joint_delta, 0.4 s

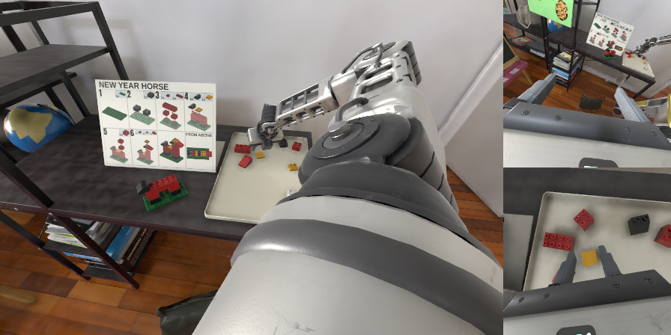R joints 49 94 -86 89 -125 35 71, 354 -646 49, 35 -39 -85, -74 -67 0, 43. L joints -29 48 57 107 124 -88 122, 318 401 276, 53 -78 -34, -82 -57 4, 110. Torso joints 394. Base. Head -62 43. Camera 80 -73 523, 35 -65 -68, -88 -48 0

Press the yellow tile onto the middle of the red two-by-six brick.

R496495496497490496513500 B500500500
